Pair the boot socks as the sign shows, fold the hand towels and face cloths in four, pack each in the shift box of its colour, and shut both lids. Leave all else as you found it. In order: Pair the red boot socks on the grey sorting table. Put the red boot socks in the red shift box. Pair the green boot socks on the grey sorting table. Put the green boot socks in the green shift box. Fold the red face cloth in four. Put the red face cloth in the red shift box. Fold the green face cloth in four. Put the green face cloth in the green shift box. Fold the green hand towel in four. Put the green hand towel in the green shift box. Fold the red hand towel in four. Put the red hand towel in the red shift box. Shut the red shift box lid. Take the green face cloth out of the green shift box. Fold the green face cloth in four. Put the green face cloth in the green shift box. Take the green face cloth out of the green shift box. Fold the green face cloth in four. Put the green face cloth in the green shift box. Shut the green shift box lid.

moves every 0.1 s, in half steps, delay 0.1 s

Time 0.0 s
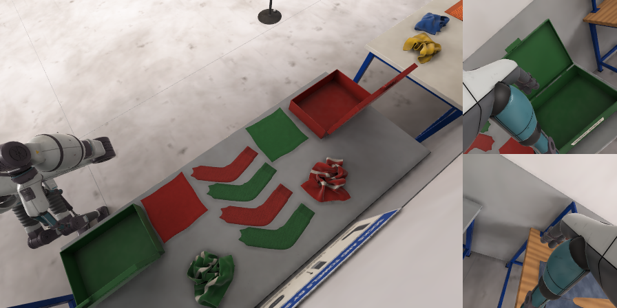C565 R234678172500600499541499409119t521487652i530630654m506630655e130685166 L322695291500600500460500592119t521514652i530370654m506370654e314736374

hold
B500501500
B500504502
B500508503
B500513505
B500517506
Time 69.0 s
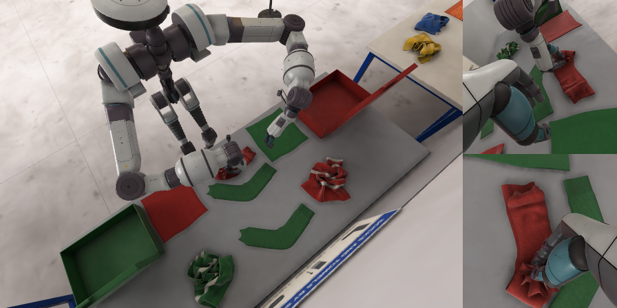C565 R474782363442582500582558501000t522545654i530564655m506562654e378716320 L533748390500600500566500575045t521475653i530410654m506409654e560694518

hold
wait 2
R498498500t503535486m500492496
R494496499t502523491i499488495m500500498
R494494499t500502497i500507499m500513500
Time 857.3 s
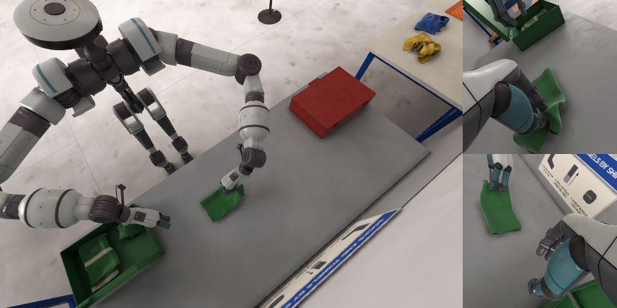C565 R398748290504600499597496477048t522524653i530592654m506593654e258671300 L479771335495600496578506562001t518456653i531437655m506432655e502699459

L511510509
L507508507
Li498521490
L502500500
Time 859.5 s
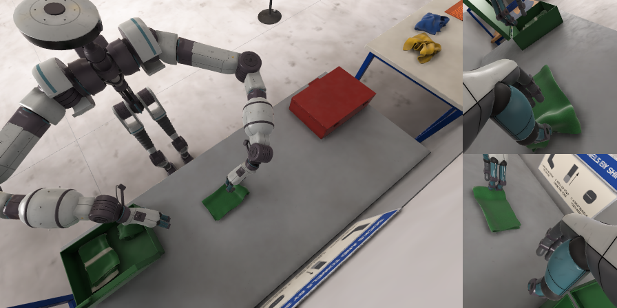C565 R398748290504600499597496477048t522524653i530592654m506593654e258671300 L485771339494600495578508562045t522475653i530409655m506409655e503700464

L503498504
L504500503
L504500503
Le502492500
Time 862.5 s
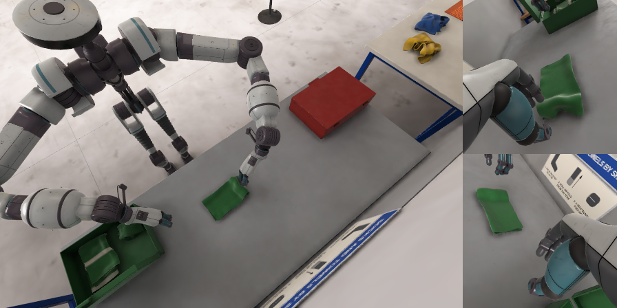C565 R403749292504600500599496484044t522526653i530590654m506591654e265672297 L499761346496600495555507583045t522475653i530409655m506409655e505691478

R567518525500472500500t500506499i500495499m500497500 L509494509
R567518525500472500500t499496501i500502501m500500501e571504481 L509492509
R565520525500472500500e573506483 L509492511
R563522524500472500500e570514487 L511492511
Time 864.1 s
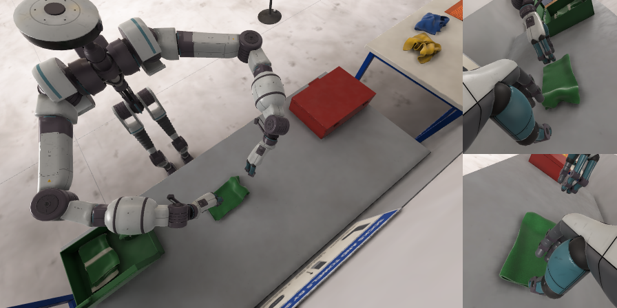C565 R453774312501600502582498557041t521528653i530589655m506589655e324693296 L508755355495600492555510583045t522475653i530409655m506409655e505689488

R510510503 L502500502500500500500
hold
hold
hold
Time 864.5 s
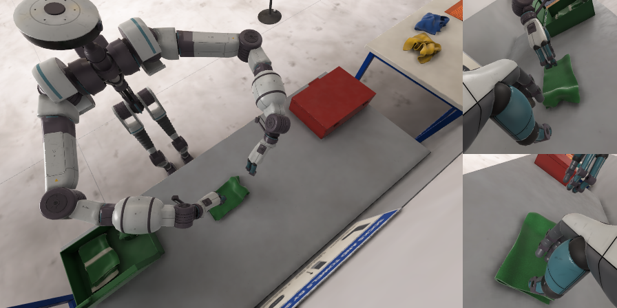C565 R455776313501600502581498559041t521528653i530589655m506589655e326694296 L509755356494599491555510583045t522475653i530409655m506409655e505689488

hold
hold
R500510502
R502518502
R502522500
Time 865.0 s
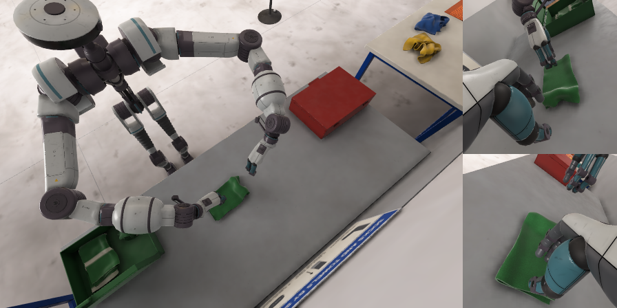C565 R455777313501600502581498559041t521528653i530589655m506589655e326696297 L509755356494599491555510583045t522475653i530409655m506409655e505689488

R502518500500500498500
R502518500
R502518500
R500512500
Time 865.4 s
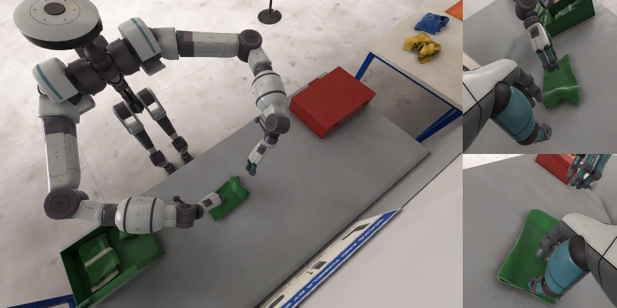C565 R455781313502600502581497559041t521528653i530589655m506589655e327699297 L509755356494599491555510583045t522475653i530409655m506409655e505689488

R500506500
R500500500498500500500
hold
hold
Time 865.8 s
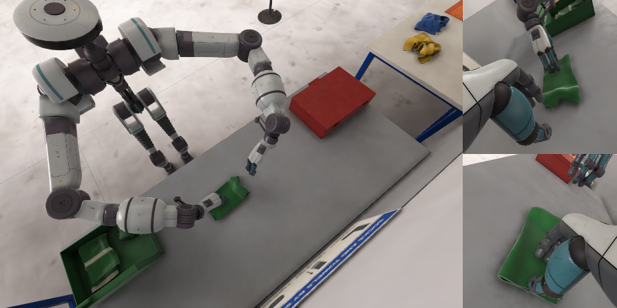C565 R456783313502600501581497559041t521527653i530589655m506589655e327699298 L509755356494599491555510583045t522475653i530409655m506409655e505689488

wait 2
R500502500
R500504500
R500506500
R500508500
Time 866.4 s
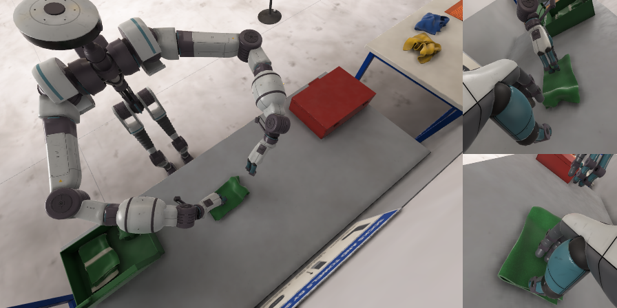C565 R455783313502600501581497559041t521528653i530589655m506589655e327699298 L509755356494599491555510583045t522475653i530409655m506409655e505689488

R500508500
R500506500
R500506500
L500500500
R500506500
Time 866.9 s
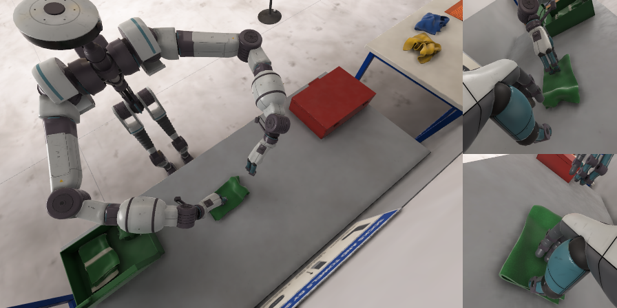C565 R456784313502600501581498559041t521527653i530589655m506589654e327700298 L509755356494599491555510583045t522475653i530409655m506409655e505689488

Rt500499500
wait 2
Rt500503500i500496500m500497500
R498506498t500504500i500495500m500495500
R496506497i500495500
R496508497t500504500i500494500m500495500
R496506497t500504500i500494500m500495500
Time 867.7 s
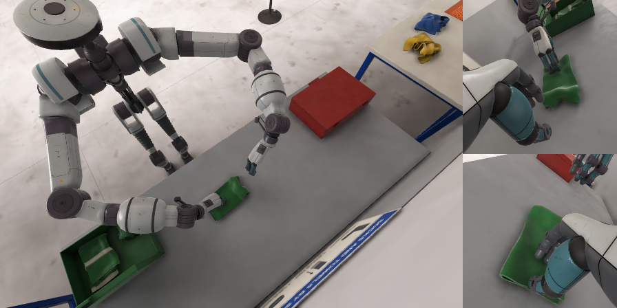C565 R455784313502600501581498559034t521530653i530585655m506585654e327700298 L509755356494599491555510583045t522475653i530409655m506409655e505689488

R496506497t500504500i500494500m500495500
R495508495t500504500i500493500m500495500
Rt500504500i500493500m500495500
R496506497t500504500i500493499m500495500
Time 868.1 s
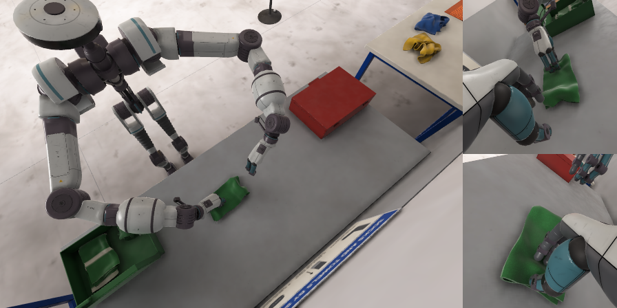C565 R455784312502600501581497559026t522533653i530578655m506580655e326700298 L509755356494599491555510583045t522475653i530409655m506409655e505689488

R496508497t500505500i500492499m500494500
R494508497t500505500i500493500m500494500
R494506497t500505500i500494500m500494500
R496508497t500506500i500493500m500494500
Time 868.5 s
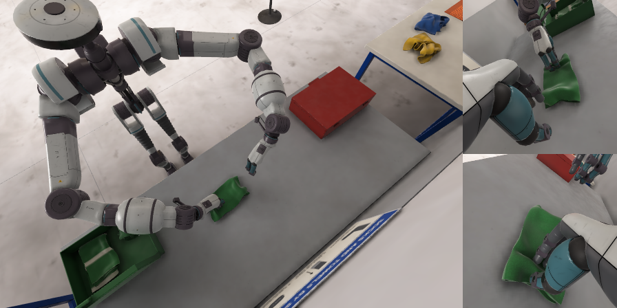C565 R454784312502600501581497559016t522536653i530572656m506574655e325700298 L509755356494599491555510583045t522475653i530409655m506409655e505689488

R496508497t500506500i500491499m500494499
R495508495t500502500i500494499m500493499
R495508495i500497498m500493499
hold
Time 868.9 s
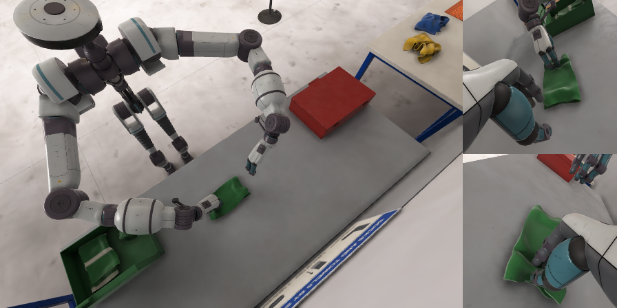C565 R453784312502600501581497559007t521540654i530567656m506568655e325700297 L509755356494599491555510583045t522475653i530409655m506409655e505689488

Rm500494499
R498506498t500507499i500495499m500498499
Rt502519495i499487496m501495497
Rt503530489i499480492m501491495
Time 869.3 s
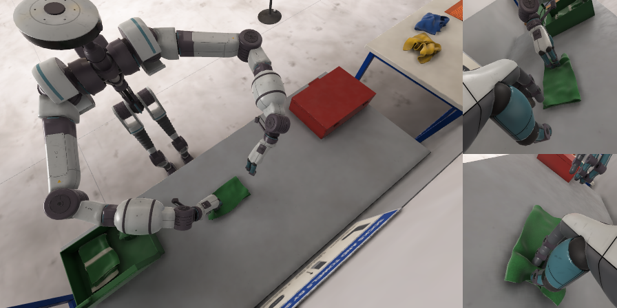C565 R453784311502600501581497559003t521541654i530566655m505565655e324700297 L509755356494599491555510583045t522475653i530409655m506409655e505689488

Rt504533487i499477490m501488494
R500508500
R500508500t504532487
Rt505533487i500478490
